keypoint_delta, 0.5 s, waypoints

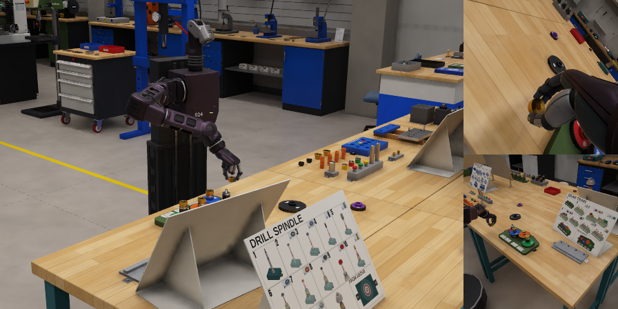R 11 742 2155, 0 100 0, 93 0 -36, 22, tips 13 22 104, 20 56 105, 5 56 105, -8 35 47, -18 35 43. Base. Camera 1671, 0 29 96, 100 -2 0

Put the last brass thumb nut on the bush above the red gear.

R488447399518501498485501498t501512497i499493498m500495498r500500500l500501499
